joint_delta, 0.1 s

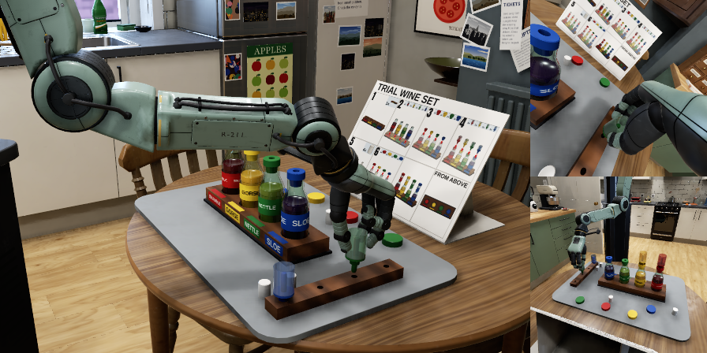R joints 68 9 77 20 -53 -35, 349 -470 108, 0 0 -100, 76 -65 0, 27, tips 20 33 149, 31 79 149, 7 79 150, -14 49 72. Torso joints 833. Base. Camera -602 -532 576, 91 22 -35, 23 -97 0

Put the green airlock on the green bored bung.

R484491585473431549485t502532488i498486495m500484493r500501497 B500500500
